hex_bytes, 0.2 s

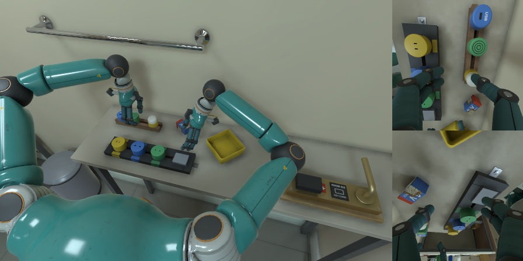R -65 627 524, -46 89 -5, 12 0 -99, 89, tips 0 -54 146, 12 53 146, -12 53 147. L -264 593 609, 1 100 4, 27 -4 96, 50, tips 0 34 145, 12 -33 146, -12 -33 146. Base. Camera 705, -3 75 66, 100 4 0

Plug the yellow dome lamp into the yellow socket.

8097F07FC7EE7D67E14A38008008008008008008008008006D999880D7D97F47FC995800800800800800800800800800800800800
